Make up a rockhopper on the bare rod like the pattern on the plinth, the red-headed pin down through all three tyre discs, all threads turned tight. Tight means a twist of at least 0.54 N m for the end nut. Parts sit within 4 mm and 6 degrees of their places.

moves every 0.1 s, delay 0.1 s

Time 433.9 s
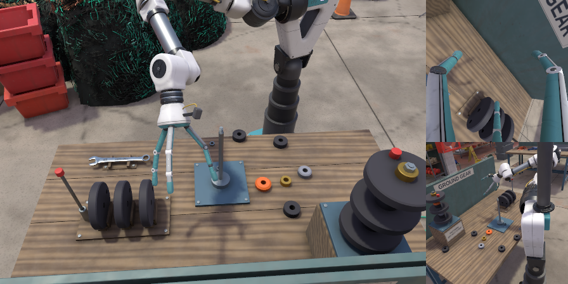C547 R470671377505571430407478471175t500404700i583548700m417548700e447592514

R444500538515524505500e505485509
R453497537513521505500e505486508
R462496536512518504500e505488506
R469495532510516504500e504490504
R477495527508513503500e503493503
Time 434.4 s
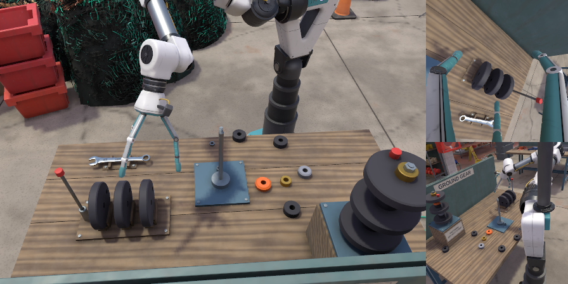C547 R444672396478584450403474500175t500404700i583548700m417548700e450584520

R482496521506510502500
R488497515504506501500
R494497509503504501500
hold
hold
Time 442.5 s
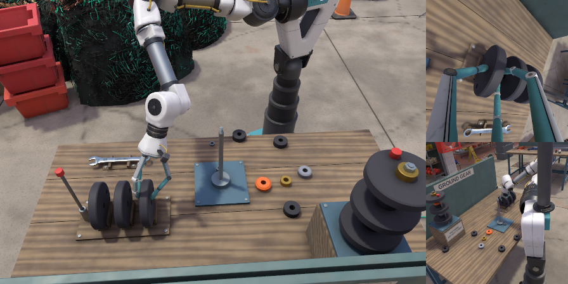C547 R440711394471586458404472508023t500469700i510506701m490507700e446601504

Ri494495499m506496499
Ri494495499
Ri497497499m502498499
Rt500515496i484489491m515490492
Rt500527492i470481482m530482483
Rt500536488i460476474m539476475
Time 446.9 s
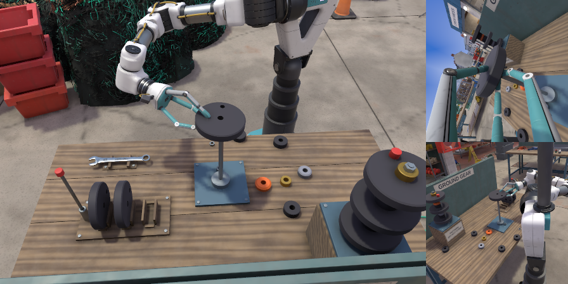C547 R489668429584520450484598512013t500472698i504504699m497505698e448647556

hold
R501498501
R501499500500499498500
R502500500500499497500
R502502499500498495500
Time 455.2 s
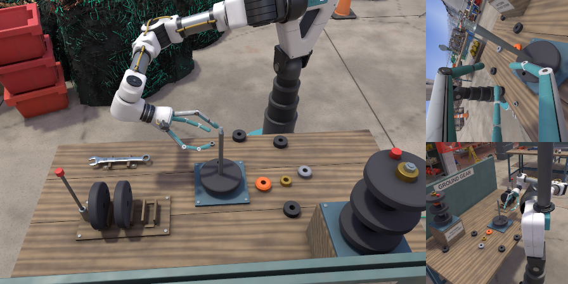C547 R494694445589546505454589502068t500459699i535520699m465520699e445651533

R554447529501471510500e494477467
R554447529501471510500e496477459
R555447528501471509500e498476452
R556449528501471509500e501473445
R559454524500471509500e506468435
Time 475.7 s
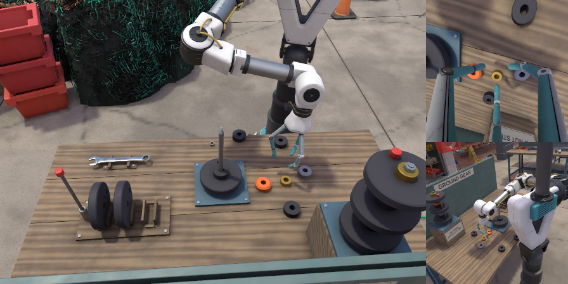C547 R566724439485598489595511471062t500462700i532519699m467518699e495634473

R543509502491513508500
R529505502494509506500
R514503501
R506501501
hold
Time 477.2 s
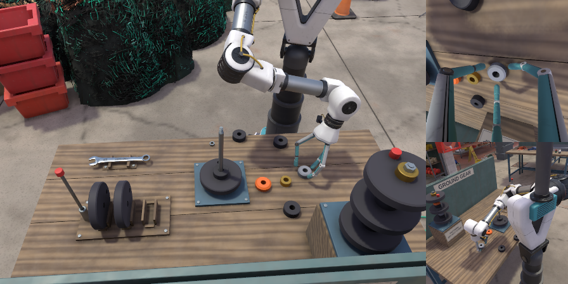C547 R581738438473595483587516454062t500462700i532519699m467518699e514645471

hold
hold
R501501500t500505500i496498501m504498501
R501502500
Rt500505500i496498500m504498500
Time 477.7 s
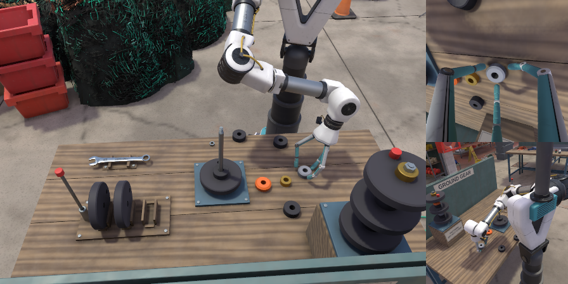C547 R581738438474595483588516454055t500466700i529517699m470517700e514645471

R500502501t500505500i496497500m505497500
Rt500505500i496497500m505497500
Rt500501500m501500500
Rt500499500i497498501
Ri496498500m500500499
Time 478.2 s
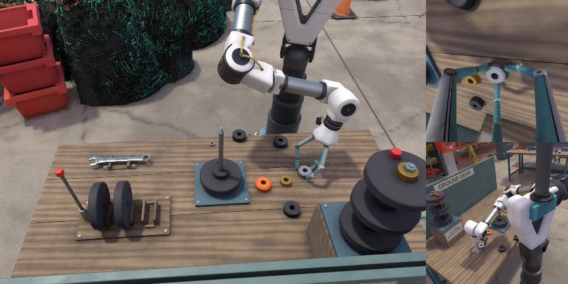C547 R581739438474595483587516454048t500468700i523513699m471517700e514645471

hold
Rt500505499i495497499m506496499
Rt500514496i485491495m517490495
Rt500522494i475486491m528484492
R501497500t500523493i473484489m530483490
R500493500500499500500
R495485500501496499500t500521494i473484489
R489476499502492498500m528482490e478480498
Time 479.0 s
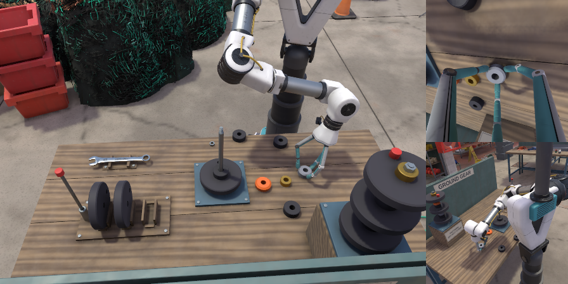C547 R580738438474595483588516455043t500471698i521512699m474517699e514645471

R479465497504486496500i472484489
R469455496506480494500
R458449495509473493500
R450445494510468492500
R446444493510464493500
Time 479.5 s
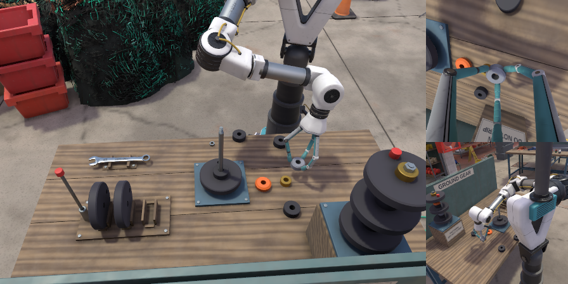C547 R569723437486598485598511482043t500471698i521512699m474517699e496633472

R446443493509463495500
R448442493507462497500
R451440494504462498500
R452439494502461499500t500520495i472485489m528481490e461458532
R452439495501461500500e467460532
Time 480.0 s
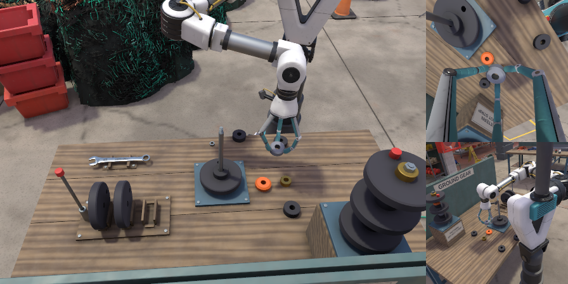C547 R546698434499600492593503537043t500471698i521512699m474517699e471613485

R451441495499461501500
R450442494497462500500
R446447495495462498500
R443451495493462496500
R441459495490463494500
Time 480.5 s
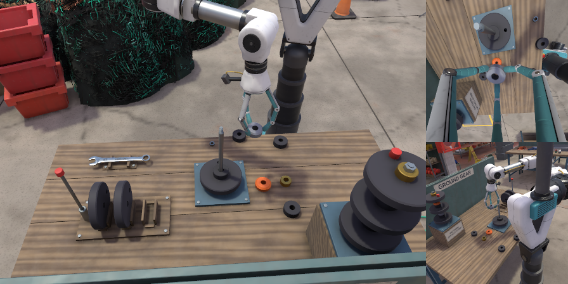C547 R524674431506599490558505582043t500471698i520512699m473516699e456600501

R443467495489466492500
R450477496489472492500
R460485496491478494500
R475494498493485496500
R487498499496491498500
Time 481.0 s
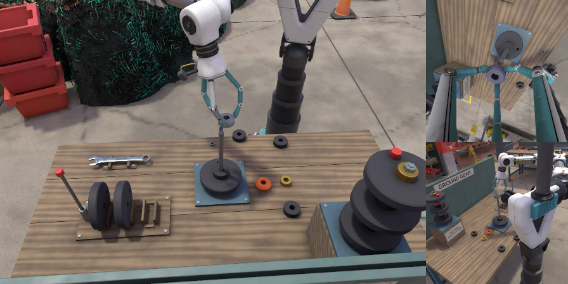C547 R502663428523596482518514597043t500471698i520512699m473516699e444601522

R495499500
hold
hold
R502498501
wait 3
R502497501i472486489m529482489
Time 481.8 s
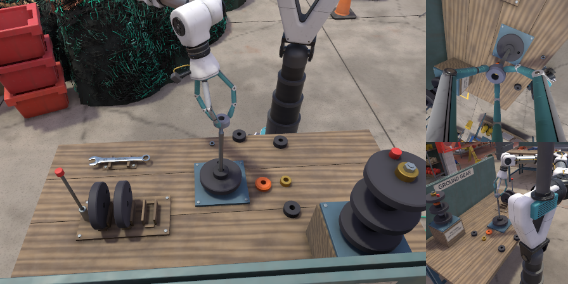C547 R500664428525595481513516598043t500471698i520513699m473516699e443602525

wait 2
R502499501
R502501501
R502506501501500501500
R501510501
R501515500
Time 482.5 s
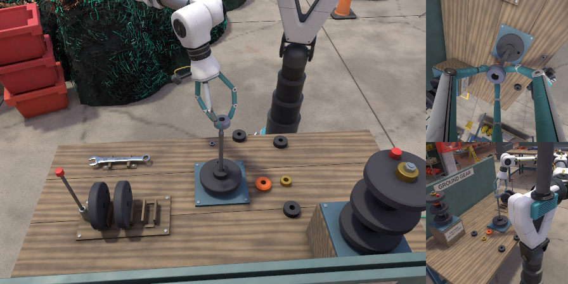C547 R500665428525595481513516598043t500471698i520513699m473516699e443602524

R501520500
R501530501
R501541501
R501551502e499519503
R502556501e501520499
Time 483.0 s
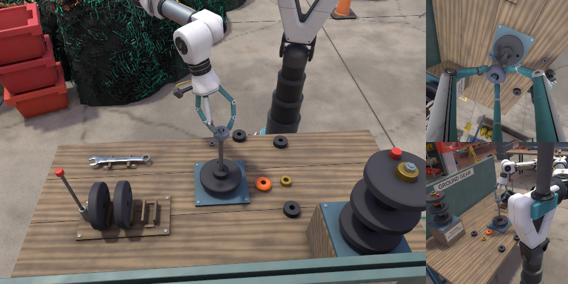C547 R500681428524595482513515598043t500471698i520513699m473516699e443609524

R502558501e501521500
R502558501t500519495m530483489e502524499
R502557501e503524498
R502554501e504522496
R502546501
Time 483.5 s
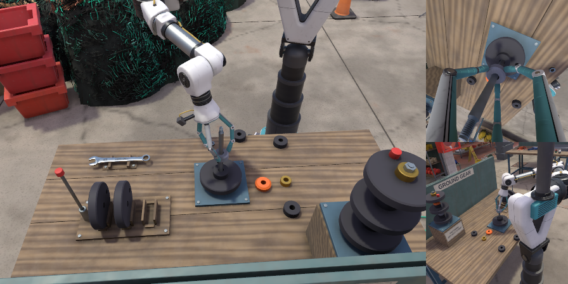C547 R500707428524595482513515598043t500471698i520513699m474517699e444618522

R502536501
R502522501
R502512501
hold
hold
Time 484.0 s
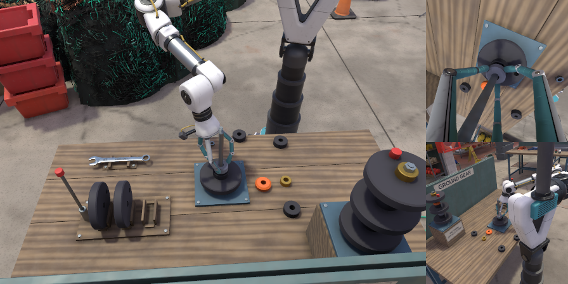C547 R500718428524595482513515598043t500471698i520513699m474517699e445623521

hold
R502499501t500510498i486493496m515491496
Rt500501500i500500501m500500501
R502498501t500499500i501500500m499500500
Rt500499500i501501500m499501500
R501497501t500499499i501501499m499501499
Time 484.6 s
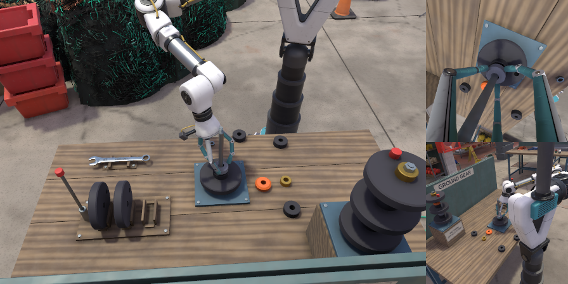C547 R500718428524595482513515598047t500469699i523513699m472517700e446623521

Rt500498500i501501500m498501500
Rt500493500i509505500m495502500
R501499501t500494501
Rt500497501m498500500
hold
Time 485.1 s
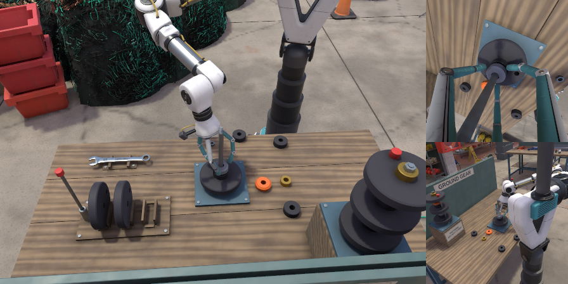C547 R500718428525595482513515598060t500463699i530518699m468519700e445623521

hold
hold
R500499501
hold
Rt500499500
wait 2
R501495500
R501490501
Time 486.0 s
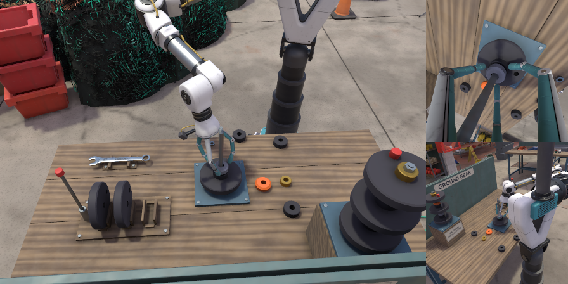C547 R500718428525595482513515598062t500462700i532519699m468519700e445623521

R497481504
R494474507500501500500
R495465508501505501500
R502460507503510502500t500497500i503501500m497502500
R516459504506518503500
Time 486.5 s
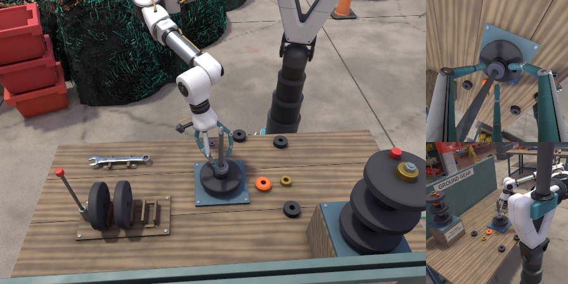C547 R498710429524595481515515598062t500462700i532519699m468519700e444620525

R530461498508526504500
R549465491510534505500e519485455
R562469485511540506500e530485439
R570475487511543506500e538487434
R572482493509545506500e543492437
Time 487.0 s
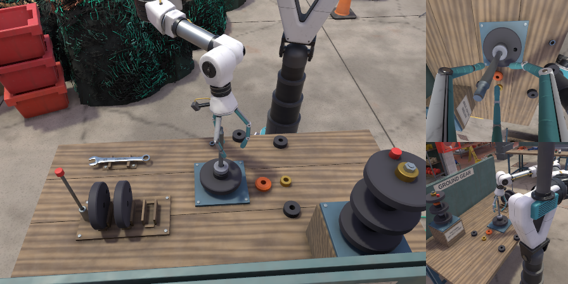C547 R514693427510599486557506582068t500460700i535520699m465520700e453612505

R571492506507546504500e541499448
R570501517505546502500e538504457
R566512529502547501500
R562520538500547501500
R554528545498547502500
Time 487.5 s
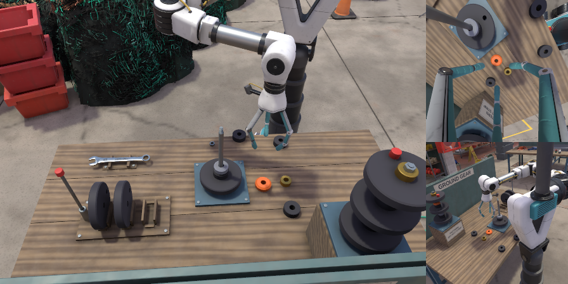C547 R540692431498600493594504534068t500460700i535520699m465520700e467613489

R546534550497546504500
R535540554495546506500
R527544557494546508500
R521546559493546509500
R518546558494544510500e535540491
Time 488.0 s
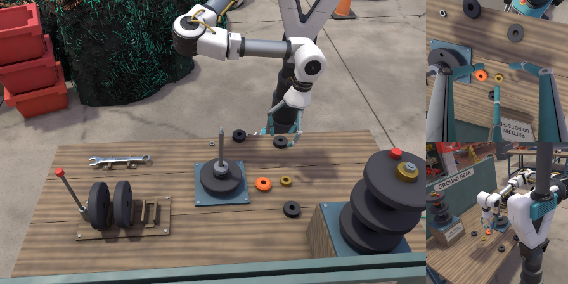C547 R559709455484598492591511460068t500460700i535520699m465520700e483631479

R515542552494540509500e534527490
R512535543495533508500e531514489
R509525532496525506500e523507491
R506517521498516504500e515503494
R503508511499509502500e507500497
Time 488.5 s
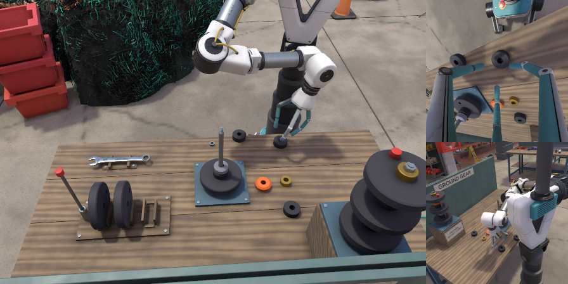C547 R563725475469595496557516420068t500460700i535520699m465520700e497639475

R502503505e501499499
R501500502
hold
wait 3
R501499500
hold
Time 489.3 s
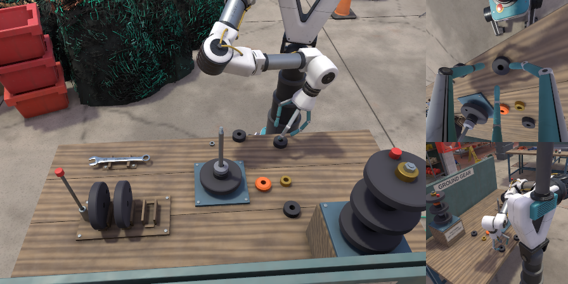C547 R563727477468595498553516417068t500460700i535520699m465520700e497639474

hold
R502504500e499506499
R502509499
R502517499
R501520499500501500500
R501523500
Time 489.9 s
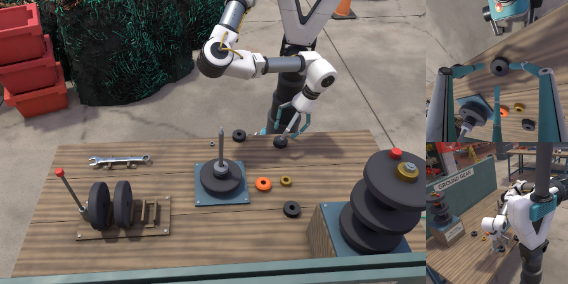C547 R564732476468595498553516417068t500460700i535520699m465520700e498642475

R501521500
R501515500
R501509501
hold
R501501501
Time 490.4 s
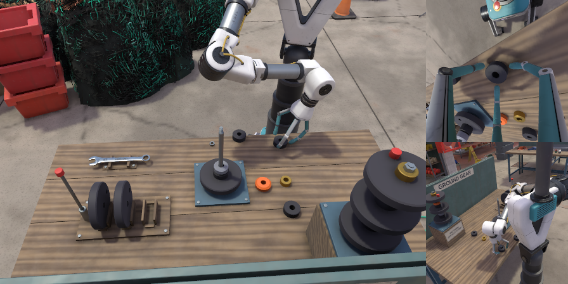C547 R564738476468595498552516416067t500460700i534520699m465520700e499646476

hold
R501501501500500500500i502501501
hold
Rt500503500i499500501m502498500
Rt500505500i497498501m504497500
R500501501t500505500i496498501
R500502500t500505500m505498500
R500502500t500505500i496498500m505498500
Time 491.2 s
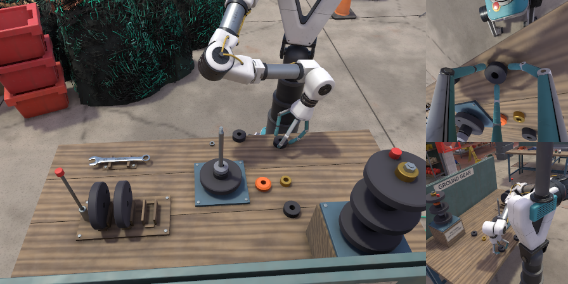C547 R564738476469595498552515416058t500464700i530517699m468518700e498646476

Rt500501500i496498500m505498500
Rm500499500
Ri496498501m499500500
Rt500505499i497498500m505497499
Rt500512497i489494497m515492496
